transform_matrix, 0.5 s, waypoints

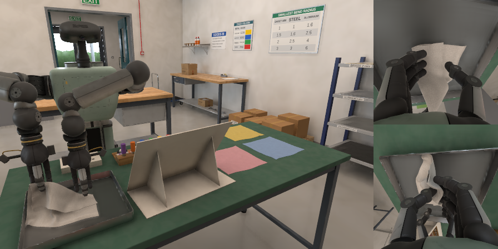R 559 -172 109, 17 4 -98, -97 -14 -17, 0, tips 0 -6 143, 23 5 144, 0 11 147, -23 5 145. L 554 -47 66, 17 2 -99, 98 13 17, 38, tips 0 29 145, 23 -27 147, 0 -27 147, -23 -27 147. Base. Camera 1372 21 537, -88 36 -30, 38 92 0
right matrix: 0.146 -0.974 0.171 0.559 -0.989 -0.142 0.035 -0.172 -0.010 -0.175 -0.985 0.109; gripper: 0.000; thumb: 0.000 -0.006 0.143; index: 0.023 0.005 0.144; middle: 0.000 0.011 0.147; ring: -0.023 0.005 0.145
left matrix: -0.130 0.977 0.169 0.554 0.992 0.127 0.024 -0.047 0.002 0.170 -0.985 0.066; gripper: 0.038; thumb: 0.000 0.029 0.145; index: 0.023 -0.027 0.147; middle: 0.000 -0.027 0.147; ring: -0.023 -0.027 0.147
base: 0.000 0.000 0.000

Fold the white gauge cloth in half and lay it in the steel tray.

right matrix: 0.147 -0.974 0.172 0.559 -0.989 -0.143 0.036 -0.173 -0.010 -0.175 -0.985 0.109; thumb: 0.000 0.000 0.140; index: 0.023 0.004 0.144; middle: 0.000 0.004 0.145
left matrix: -0.129 0.991 0.037 0.601 0.992 0.129 0.006 -0.044 0.001 0.038 -0.999 0.066; gripper: 0.036; thumb: 0.000 0.028 0.145; index: 0.023 -0.026 0.147; middle: 0.000 -0.026 0.147
